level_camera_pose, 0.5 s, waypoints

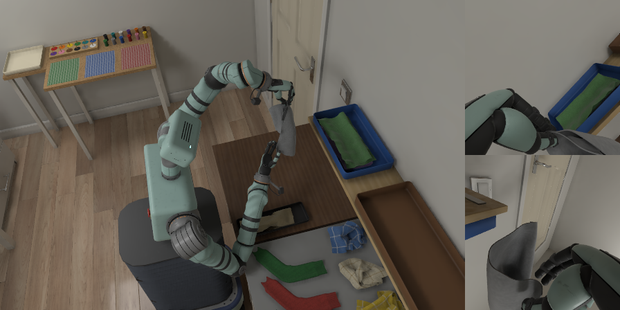R 70 1093 937, 49 -87 6, -14 -1 99, 30, tips 13 18 105, 18 61 106, 3 61 106. L 109 893 969, 26 96 6, -94 26 -21, 0, tips 13 -31 105, 18 -41 105, 7 -40 106. Base. Camera 2262, -7 76 64, 100 9 0
R518773484549413506486499599030t500500500i500500500m500500500 L527723492526596506406526479000t500500500i500500500m500500500 B500500500

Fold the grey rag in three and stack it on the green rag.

R518773484549413506486499599010t500510500i500487500m500489500 Lt502475489i498516492m498508495
